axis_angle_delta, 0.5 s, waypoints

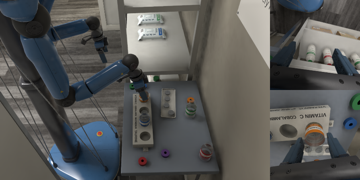R 435 -86 80, 26 2 -97, -8 100 0, 59. L 222 229 93, 15 0 -99, 0 100 0, 94. Base. Camera 390 -888 962, 0 68 -73, 100 -5 -4

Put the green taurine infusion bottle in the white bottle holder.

right position: 2.0 -0.9 7.7; rotation: -0.59 0.60 -0.54 0.6; gripper: 6.2
left rotation: -0.27 -0.78 0.57 0.4
base: 0.0 0.0 0.0
